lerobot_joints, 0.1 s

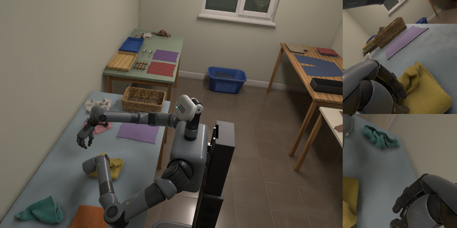R joints 47 41 -31 87 71 -73 -19, 665 -149 922, -1 0 -100, 58 82 -1, 10, tips 17 34 123, 25 61 125, 6 60 125, -14 60 121. L joints 49 43 -57 104 91 -50 -36, 513 -43 857, -1 -22 -98, -1 98 -22, 11, tips 17 -33 123, 25 -60 125, 6 -61 124, -14 -61 121. Torso joints 622. Base. Camera 51 1061 2098, 8 -82 -57, -98 -16 9
{"right_j1.pos": 46.6, "right_j2.pos": 41.1, "right_j3.pos": -30.7, "right_j4.pos": 87.0, "right_j5.pos": 70.7, "right_j6.pos": -72.8, "right_j7.pos": -18.7, "right_grip.pos": 10, "right_thumb_x.pos": 17.0, "right_thumb_y.pos": 33.7, "right_thumb_z.pos": 123.5, "right_index_x.pos": 24.7, "right_index_y.pos": 60.5, "right_index_z.pos": 124.9, "right_middle_x.pos": 5.6, "right_middle_y.pos": 59.9, "right_middle_z.pos": 125.0, "right_ring_x.pos": -13.8, "right_ring_y.pos": 60.2, "right_ring_z.pos": 121.1, "left_j1.pos": 49.4, "left_j2.pos": 43.1, "left_j3.pos": -56.8, "left_j4.pos": 103.8, "left_j5.pos": 91.5, "left_j6.pos": -50.2, "left_j7.pos": -35.8, "left_grip.pos": 11, "left_thumb_x.pos": 17.1, "left_thumb_y.pos": -33.3, "left_thumb_z.pos": 123.2, "left_index_x.pos": 24.7, "left_index_y.pos": -60.4, "left_index_z.pos": 124.6, "left_middle_x.pos": 5.6, "left_middle_y.pos": -60.5, "left_middle_z.pos": 124.1, "left_ring_x.pos": -13.8, "left_ring_y.pos": -60.6, "left_ring_z.pos": 121.0, "t1.pos": 622.4, "forward.pos": 0.0, "left.pos": 0.0, "turn_left.pos": 0.0}

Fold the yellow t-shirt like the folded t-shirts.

{"right_j1.pos": 45.7, "right_j2.pos": 42.1, "right_j3.pos": -30.3, "right_j4.pos": 87.7, "right_j5.pos": 69.1, "right_j6.pos": -72.0, "right_j7.pos": -16.5, "right_grip.pos": 11, "right_thumb_x.pos": 17.2, "right_thumb_y.pos": 33.1, "right_thumb_z.pos": 123.5, "right_index_x.pos": 24.6, "right_index_y.pos": 60.7, "right_index_z.pos": 125.0, "right_middle_x.pos": 5.6, "right_middle_y.pos": 60.5, "right_middle_z.pos": 125.0, "right_ring_x.pos": -14.1, "right_ring_y.pos": 60.1, "right_ring_z.pos": 121.1, "left_j1.pos": 48.2, "left_j2.pos": 42.1, "left_j3.pos": -57.4, "left_j4.pos": 102.3, "left_j5.pos": 91.0, "left_j6.pos": -49.0, "left_j7.pos": -37.8, "left_grip.pos": 11, "left_thumb_x.pos": 17.1, "left_thumb_y.pos": -33.1, "left_thumb_z.pos": 123.3, "left_index_x.pos": 24.5, "left_index_y.pos": -60.5, "left_index_z.pos": 124.5, "left_middle_x.pos": 5.6, "left_middle_y.pos": -59.9, "left_middle_z.pos": 124.4, "left_ring_x.pos": -14.1, "left_ring_y.pos": -60.5, "left_ring_z.pos": 121.0, "t1.pos": 622.5, "forward.pos": 0.0, "left.pos": 0.0, "turn_left.pos": 0.0}
